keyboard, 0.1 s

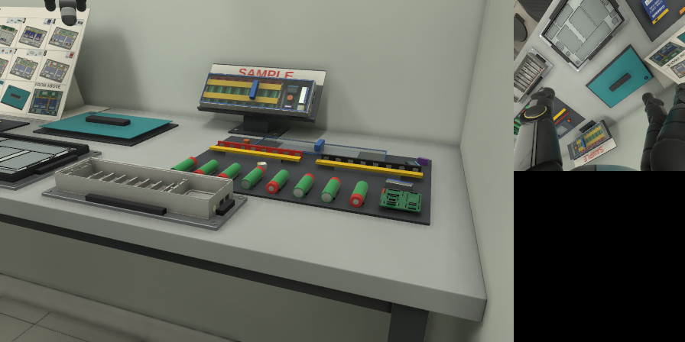R -360 11 894, 0 100 0, -39 0 92, 152, tips 0 -93 176, 30 125 157, 0 90 178, -30 125 157. Base. Camera 269, 1 34 94, 100 -2 0

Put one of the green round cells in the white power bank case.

B 8 0 0.0
